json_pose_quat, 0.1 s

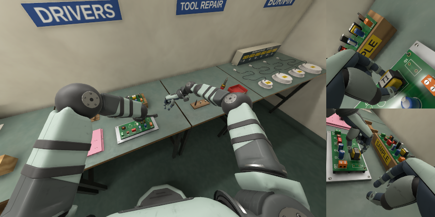R 599 -108 107, -32 30 -90, 48 87 12, 4, tips 13 27 104, 13 51 106, 6 37 62, -9 34 55. L 568 69 54, 0 0 -100, -97 -26 0, 14, tips 13 -21 105, 13 -56 106, 6 -38 53, -8 -36 47. Base. Camera 133 -13 651, 65 -9 -76, -14 -99 0
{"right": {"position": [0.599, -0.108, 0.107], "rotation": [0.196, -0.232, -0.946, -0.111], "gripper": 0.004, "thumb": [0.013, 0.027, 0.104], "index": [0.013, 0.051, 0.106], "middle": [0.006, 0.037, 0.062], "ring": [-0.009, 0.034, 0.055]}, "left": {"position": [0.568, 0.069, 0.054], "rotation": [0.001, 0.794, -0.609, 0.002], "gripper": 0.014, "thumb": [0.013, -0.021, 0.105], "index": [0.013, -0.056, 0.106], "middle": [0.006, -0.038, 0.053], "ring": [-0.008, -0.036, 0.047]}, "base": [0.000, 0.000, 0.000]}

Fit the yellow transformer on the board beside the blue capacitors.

{"right": {"index": [0.013, 0.052, 0.106], "middle": [0.006, 0.036, 0.062]}, "left": {"position": [0.568, 0.068, 0.052], "gripper": 0.000, "thumb": [0.013, -0.022, 0.104], "index": [0.013, -0.055, 0.105]}}
